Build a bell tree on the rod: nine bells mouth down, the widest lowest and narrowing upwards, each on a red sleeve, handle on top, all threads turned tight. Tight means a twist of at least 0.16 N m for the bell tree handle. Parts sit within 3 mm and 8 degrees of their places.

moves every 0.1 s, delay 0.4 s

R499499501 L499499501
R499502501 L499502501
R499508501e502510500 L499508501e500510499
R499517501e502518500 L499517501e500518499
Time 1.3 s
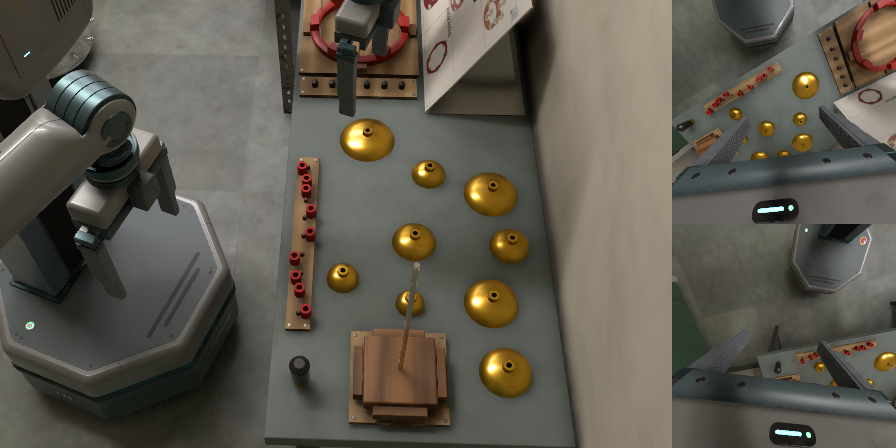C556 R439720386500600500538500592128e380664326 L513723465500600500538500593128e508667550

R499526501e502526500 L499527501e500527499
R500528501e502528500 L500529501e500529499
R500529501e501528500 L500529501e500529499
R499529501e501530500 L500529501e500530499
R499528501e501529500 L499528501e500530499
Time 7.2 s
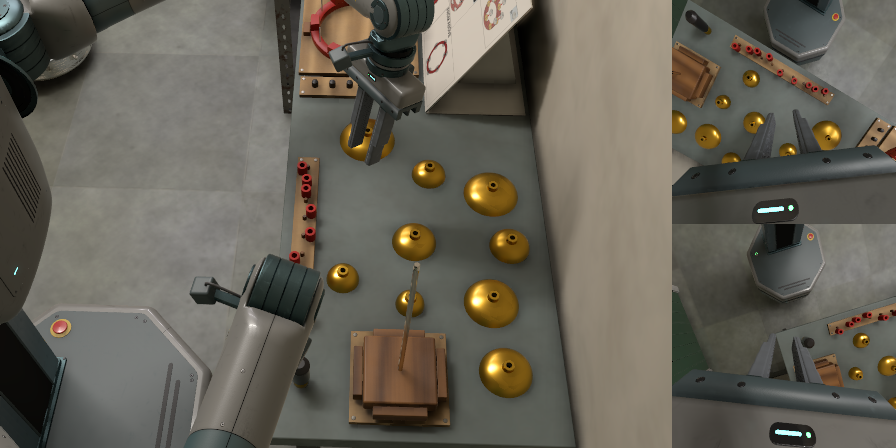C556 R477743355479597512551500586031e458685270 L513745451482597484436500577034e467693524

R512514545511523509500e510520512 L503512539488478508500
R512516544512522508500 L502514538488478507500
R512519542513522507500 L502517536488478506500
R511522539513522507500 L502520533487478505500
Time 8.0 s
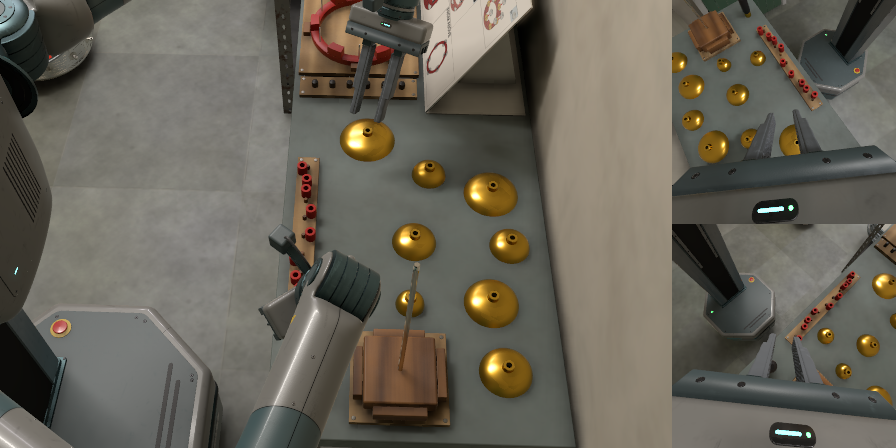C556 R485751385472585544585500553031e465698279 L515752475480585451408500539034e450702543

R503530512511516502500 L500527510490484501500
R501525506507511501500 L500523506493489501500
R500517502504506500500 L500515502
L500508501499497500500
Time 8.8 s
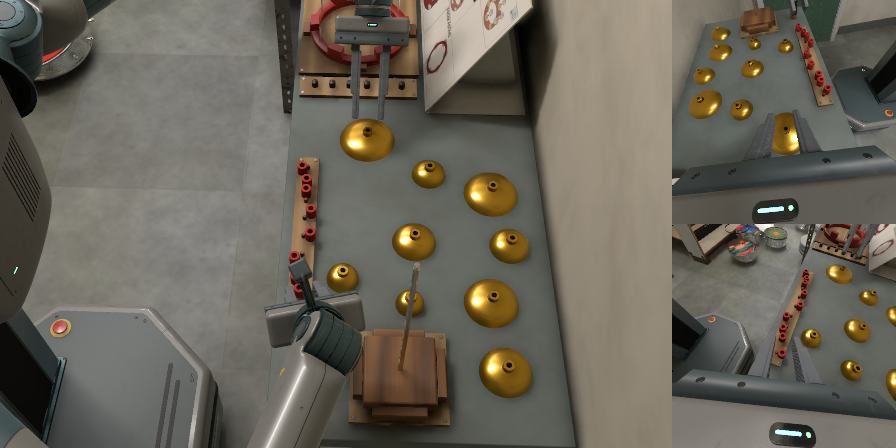C556 R489768397486571569598500520031e460715274 L517768486497571429400500504034e436712551

hold
hold
L498497498
R498498499
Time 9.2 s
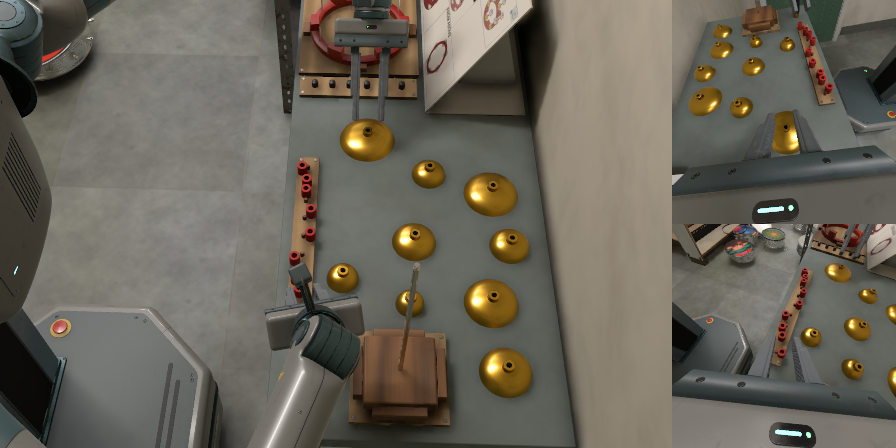C556 R489768397486571569598500519031e460715274 L517769486497571429400500504034e435712552

hold
hold
R499499499
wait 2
R499511499e500504501
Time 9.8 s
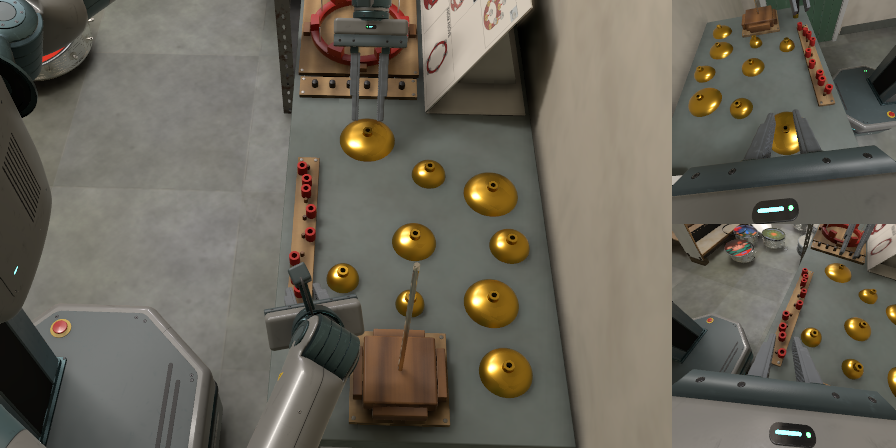C556 R489768397486571569598500519031e460715274 L516768485497571429400500504034e435712552

R499521499
R500526499
R500523499
R500515499
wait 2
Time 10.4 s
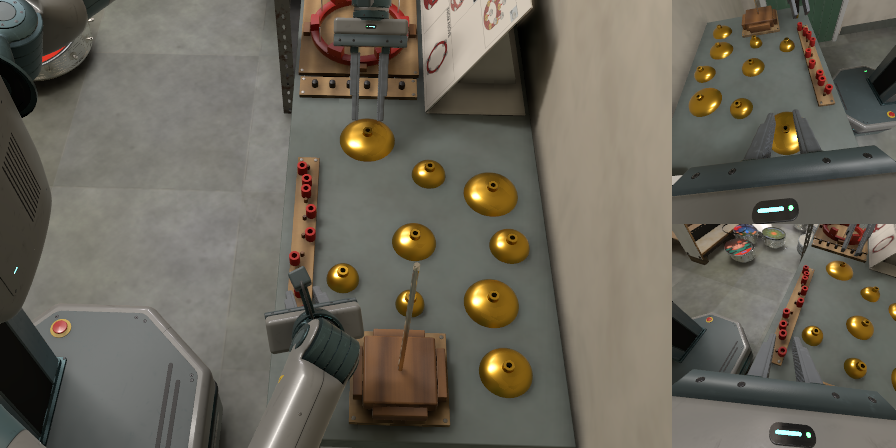C556 R489773397486571569598500519031e460717274 L516768485497571429400500504034e435712552

hold
R499500499500500500481
hold
hold
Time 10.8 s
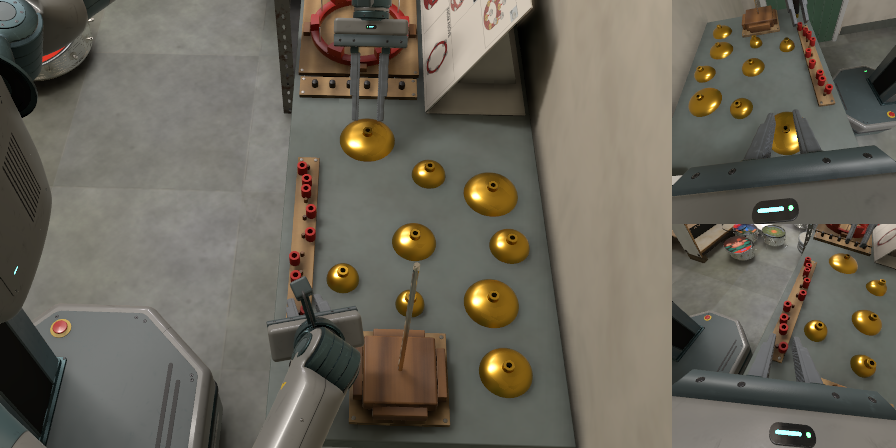C556 R489777397486571569598500519031e459719275 L516768485497571429400500504034e435712552

hold
R499499499500500500494
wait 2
R499493500
R499486500
R499479499500501500500
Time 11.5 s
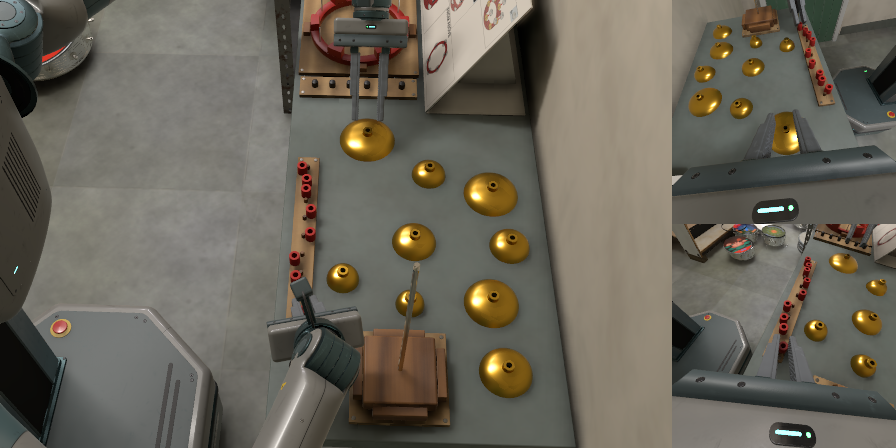C556 R489777396486571569598500519016e459719275 L516768485497571429400500504034e435712552

R500473498500502500500
R503461493500507500500
R507449487500513500500
R512439479500517500500e485462475
R516436471501520500500e481458474
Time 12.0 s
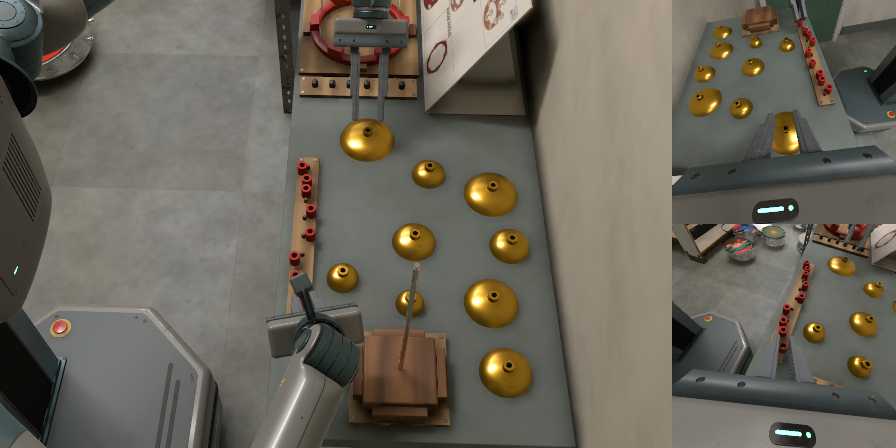C556 R489772397487571569598500518016e460716274 L516768485497571429400500504034e435712552

R520436464501521500500
R524438459501521500500
R527440456500521500500
R529442454500521500500
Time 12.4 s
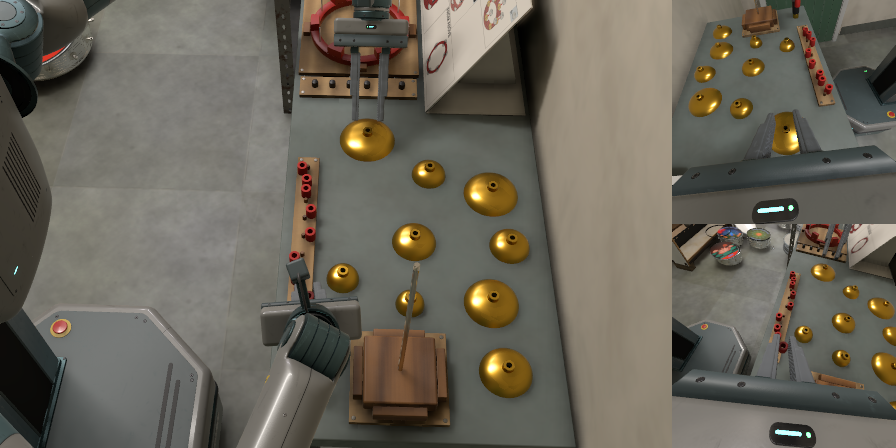C556 R493755391498571570600500503016e456706268 L516768485497571429400500504034e435711552

R531444454500522500500
R533444455500522500500
R535442458500522500500
R536440463500522500500e489468495
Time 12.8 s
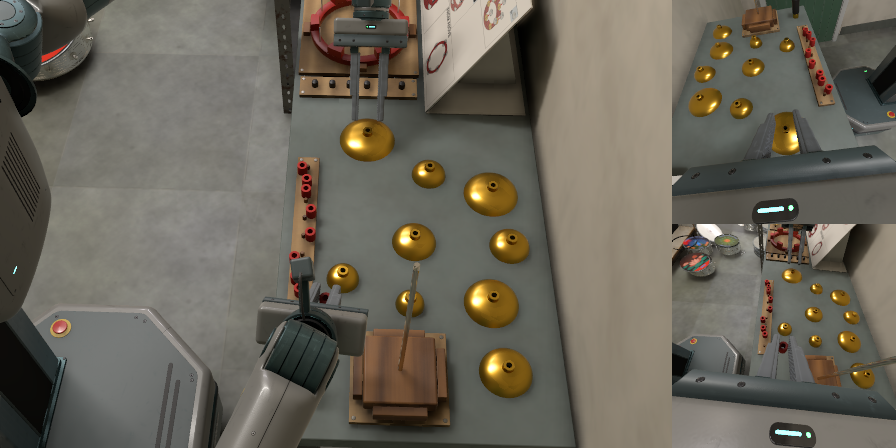C556 R501737379514571569598500481016e448695259 L516768485497571429400500504034e435711552

R535438472500523499500
R532439482500522499500
R524448493500517499500
R517461500
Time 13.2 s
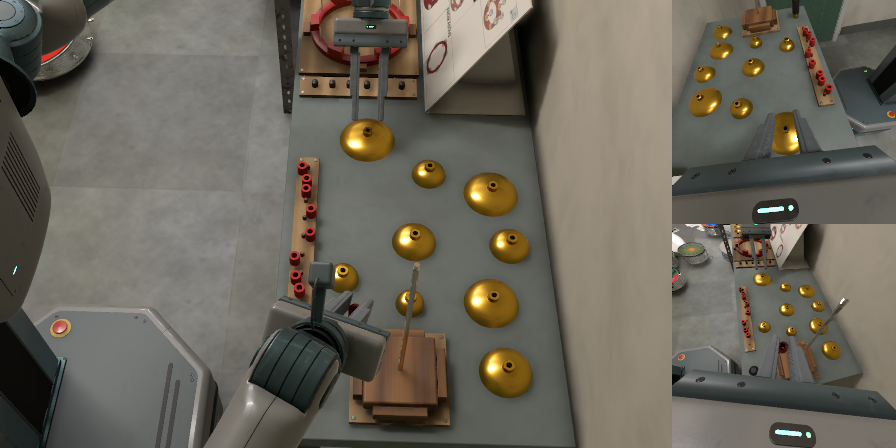C556 R512719366529571564591501458016e442686255 L516768485497571429400500504034e435711552

R508477503500505500500
R504488502
hold
hold
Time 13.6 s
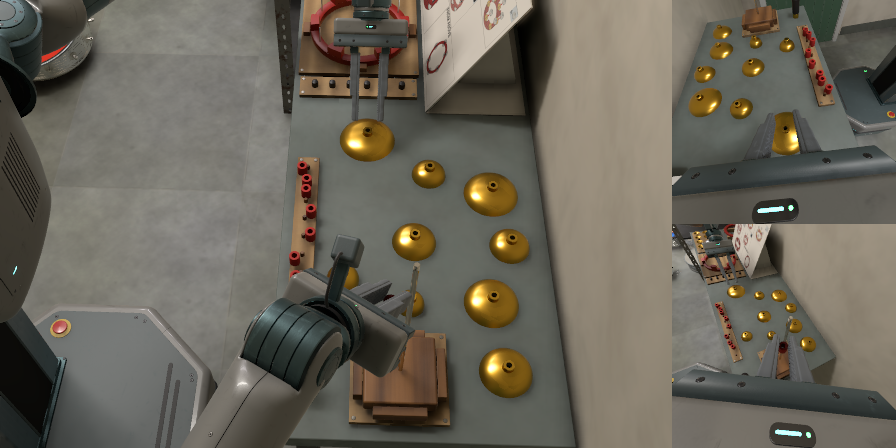C556 R521703362541571557581500441016e443677257 L516768485497571429400500504034e435711552

hold
hold
hold
hold
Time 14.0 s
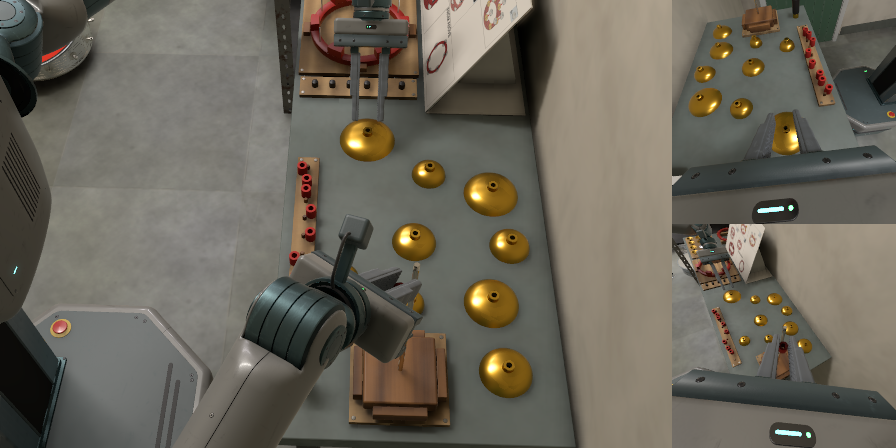C556 R522700362542571557580500440016e444675259 L516768485497571429400500504034e435711552

hold
R498500500
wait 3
R500484501 L499510499
R502471504 L500520499
R508469512 L500525500
R513478519 L500523500
R514491520 L500515501
R512499516 L499508500500500500479
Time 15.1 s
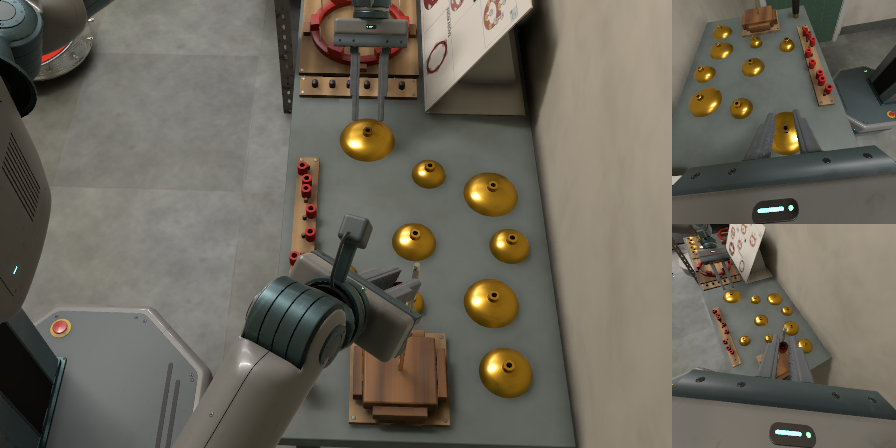C556 R522699363542571557580501440016e444674259 L516769485497571429400500504034e435712551

R506506509500501499500e508499508 L499503499
R502509504e503501503
R499508501
L499499499
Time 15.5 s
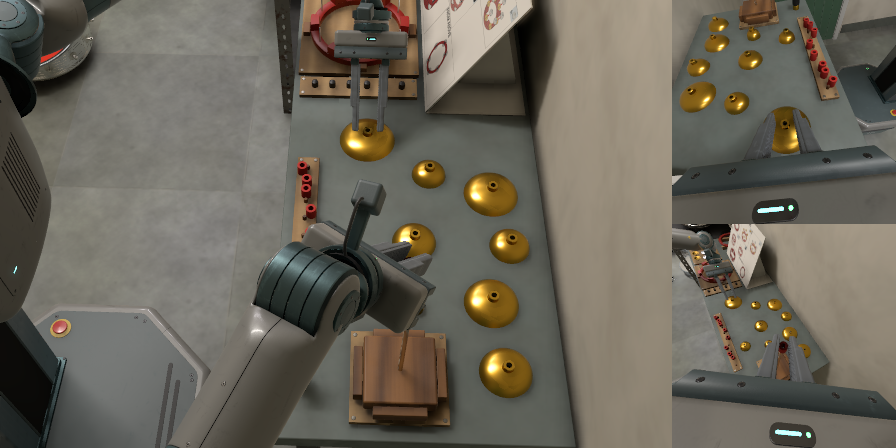C556 R526692368542571557580501440016e449670265 L517776485497571429400500504034e436715551

L499499499500500500492
hold
hold
hold
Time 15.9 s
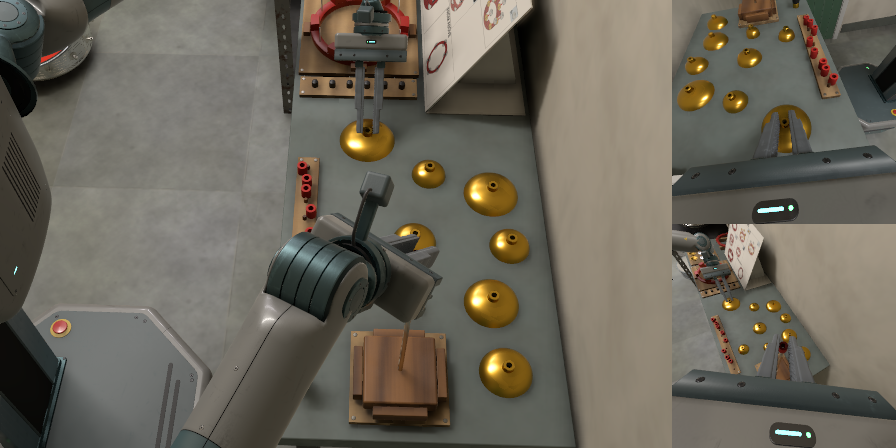C556 R527695370543571556579500439016e450670265 L517777485497571429400500504018e436715551

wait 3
R499499499
hold
hold
R499511499 L499492499
R499525499 L499484497
R499544499 L500468492
R498558499 L501456485
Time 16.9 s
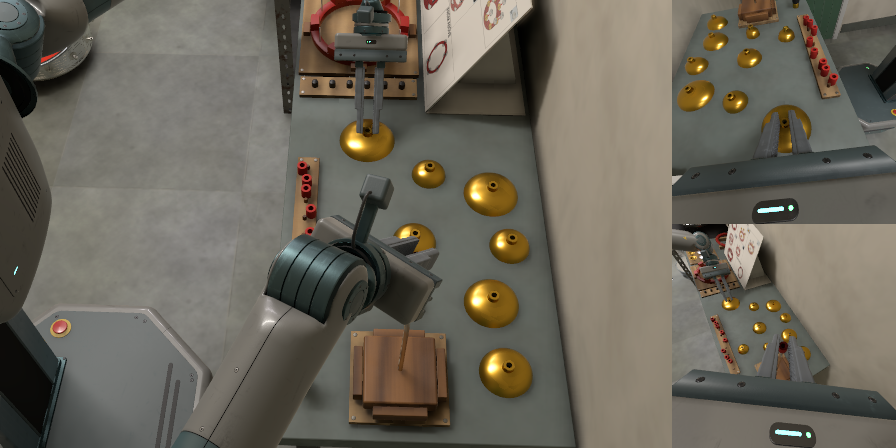C556 R527695370543571556579500439016e450671265 L517777485497571429400500504018e436715551

R499567498 L502448477e508481498
R498572498 L502445469
R498573499e501534495 L502448464
R498574499e501534496 L503451460
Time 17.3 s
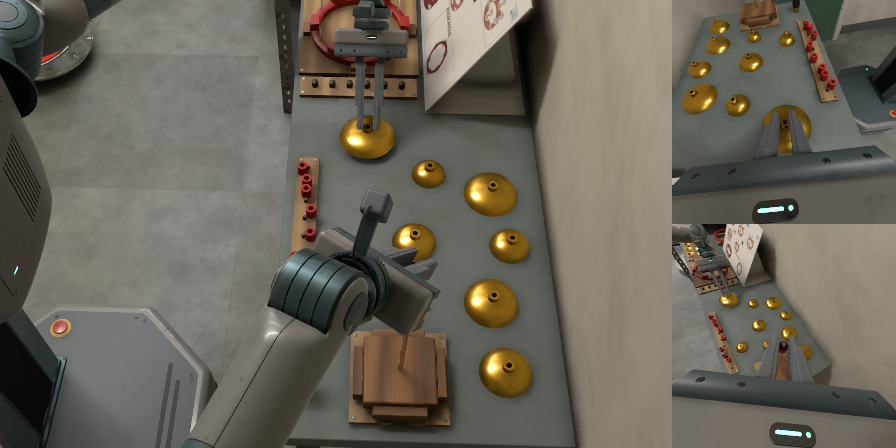C556 R527706370543571556579500439016e450676264 L517770484497571429400500504018e436713551

R498573499e502532499 L503456459
R499572499 L503459458
R498573499 L503463460500500500504
R498571499 L502465460
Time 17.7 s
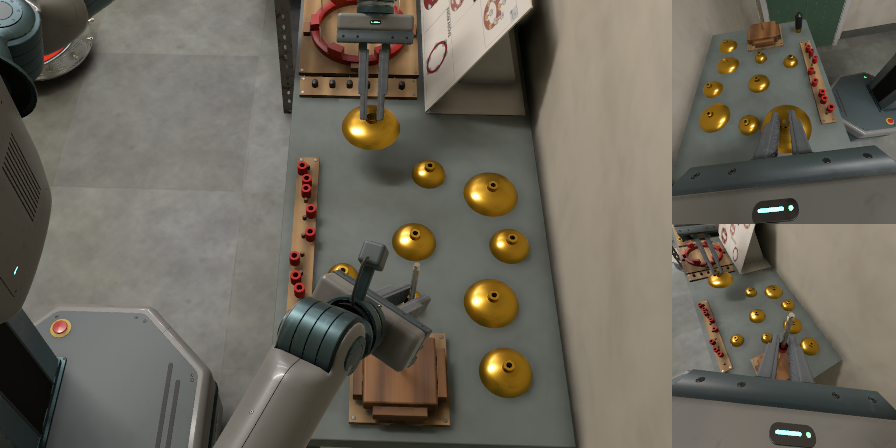C556 R527728370543571556579500439016e450686262 L518754474497571430400500504018e439707550

R498565499 L503468461e520488485
R498557499 L502471461e521486484
R499543499 L502472462e520486484
R499531499 L502473463e520490483
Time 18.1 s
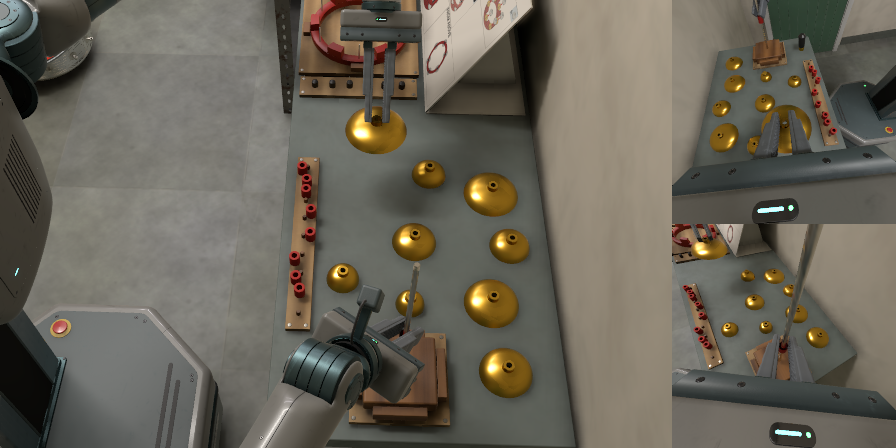C556 R527751370543571556580500439016e450697261 L519743461497571430400500504018e445704546

R499518500 L502473464e522491481
R499510500500500500515 L502474464e522491480
L502475464e521491480
L502475463e521490478
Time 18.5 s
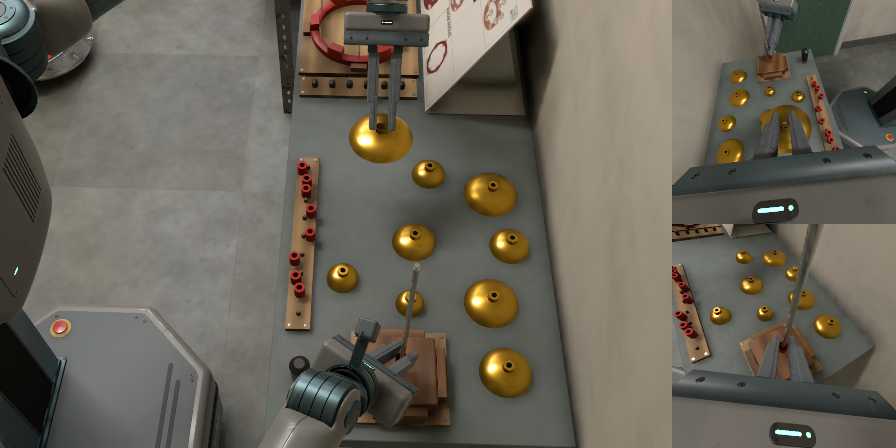C556 R527767369543571556579500439016e450706262 L520734450497571430400500504018e451700542

R498499499 L502475463e521488478
R496497497 L502475462
R491496493500499500500 L502475461
R485493491500497500500 L503474461
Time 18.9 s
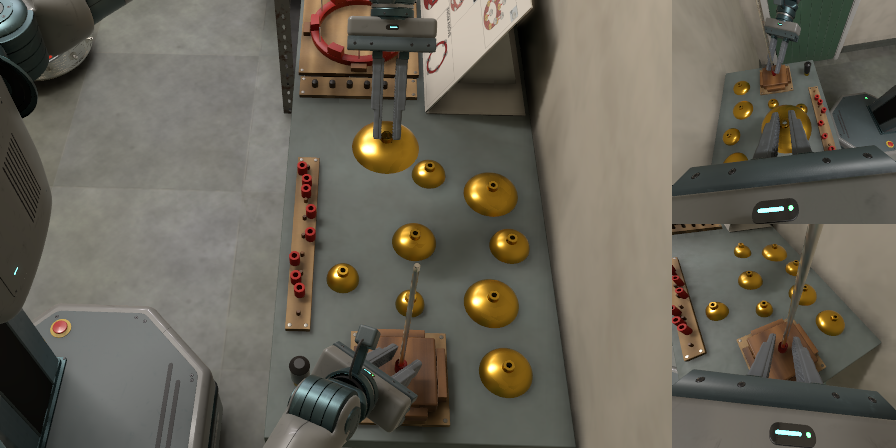C556 R527769369543571556579500439031e450707262 L522727438497571430400500504018e457697536

R475492494500495500500 L502474459
R465490501500492500500 L502473458
R455490517500489500500 L502472456
R449491532500487500500e502496501 L503471454
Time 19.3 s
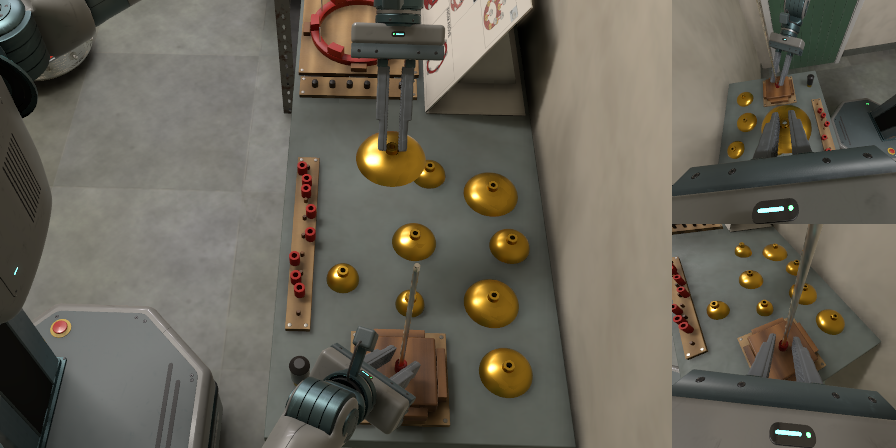C556 R525769368542571557580500440031e449706261 L523720427497571430400500504018e463693529

R447493547500485500500 L503469452
R449496556500485500500 L503468450
R452498561500485500500 L503466448e520475457
R454501563500485500500 L502464447499500499500
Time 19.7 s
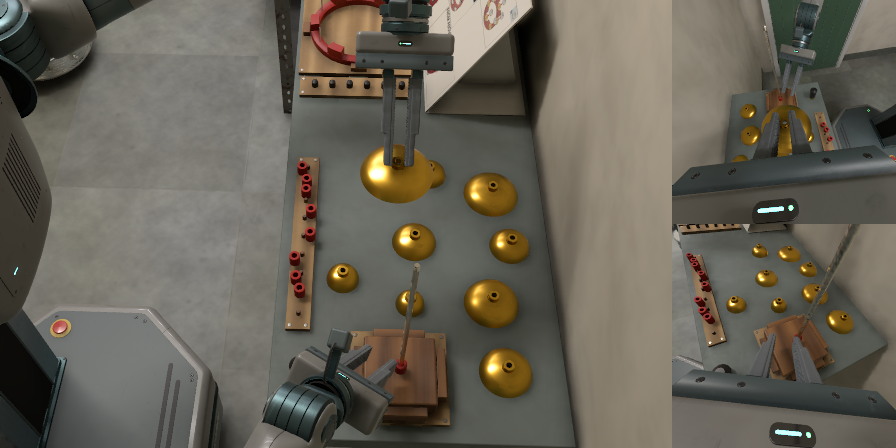C556 R514766371537571560585500448031e445705258 L524711413497571430400500504018e470688520

R458505562500485500500e535508538 L502462448
R462509559500486500500 L501461451
R471511547500488500500 L500466461
R480512532500491500500 L499473472
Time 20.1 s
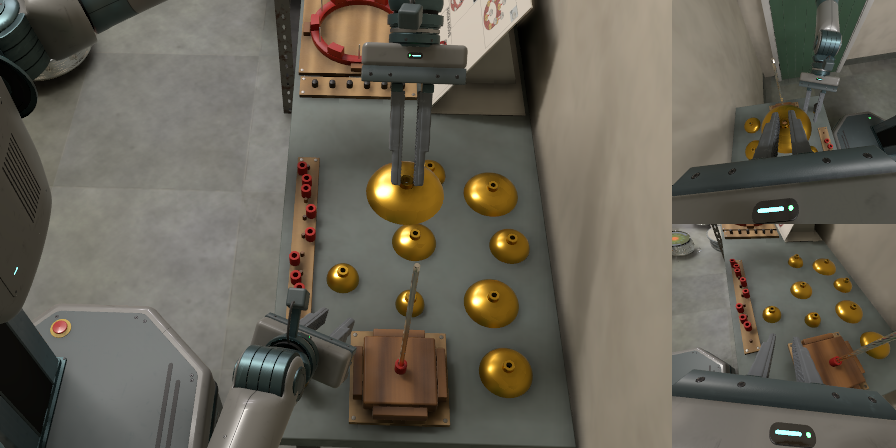C556 R499765388527571565593500462031e453707265 L525702397497571430400499504018e476680508

R489509518 L499483484
hold
hold
hold
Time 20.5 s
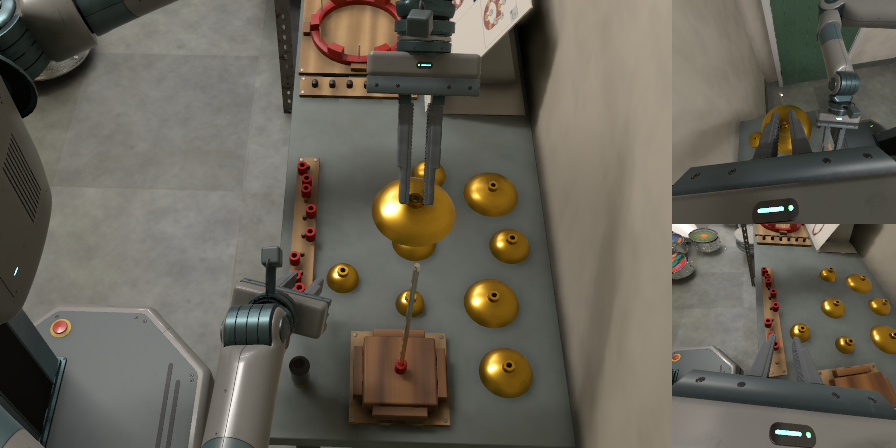C556 R489769404518571568597500475031e462710275 L526692384497571429400500504018e480673496

hold
hold
hold
L498499501
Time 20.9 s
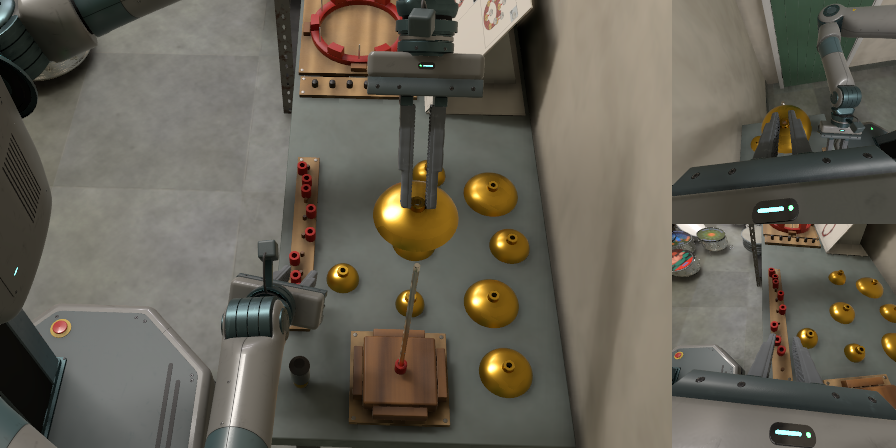C556 R488770406516571569597500477031e463711277 L526689382497570429400500504018e480672494

L498499502
R499499501
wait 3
R498508501 L498499482
R498515501 L498500464
R498519501 L497501452
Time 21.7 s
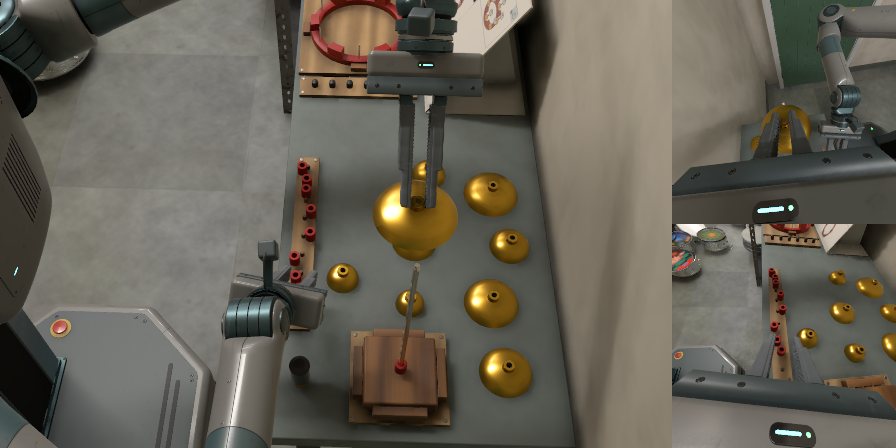C556 R488770406516571569597500477031e463711277 L526689382497570429400500504018e480672494

R499517499 L498503452
R499511499 L498509466
R499506500500500500481 L498516481
R499502501 L498519493
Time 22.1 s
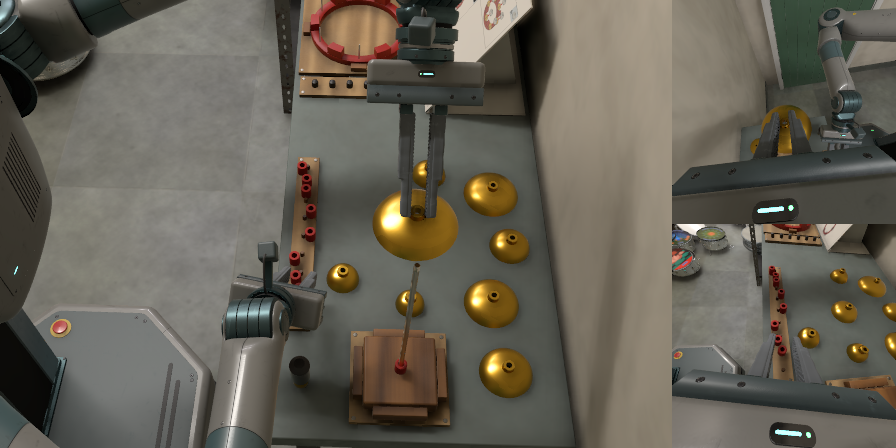C556 R488774406516571569597500477031e462714277 L526690375497570429400500504018e482671488

L498518499
L499511501
hold
R499501501500500500494
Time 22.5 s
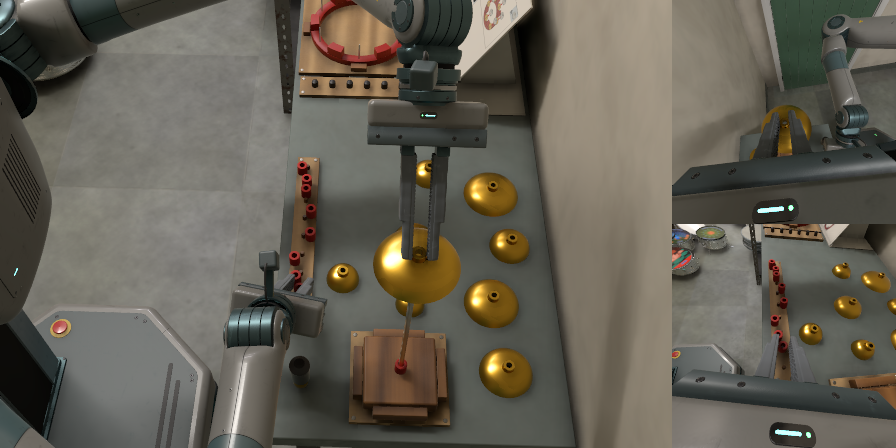C556 R488776406516571569597500477017e462716277 L526694366497570429400500504018e484673482

hold
hold
hold
hold
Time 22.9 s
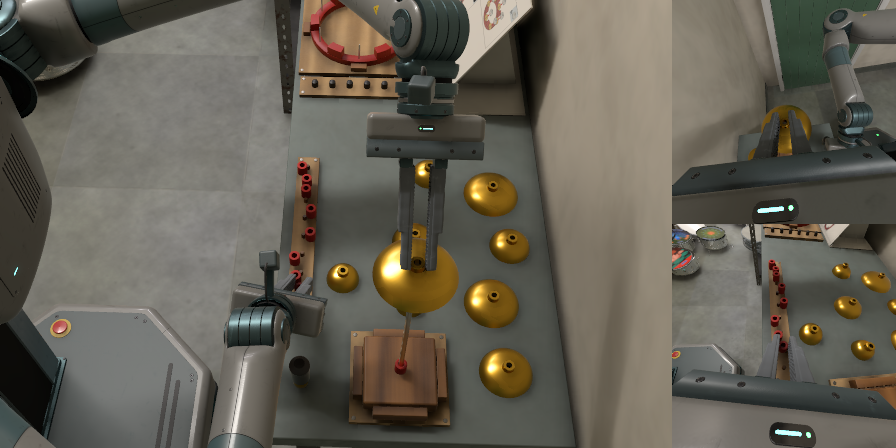C556 R488776406516571569597500477016e462716277 L526697366497570429400500504018e484675482

R499494501 L498510501
R499488501e503489501 L498523501
R499486501 L499541501
R499488501 L499552501500500500500e503528507
R499492500 L499561501
R499495500 L499565502
R499495500 L498566501
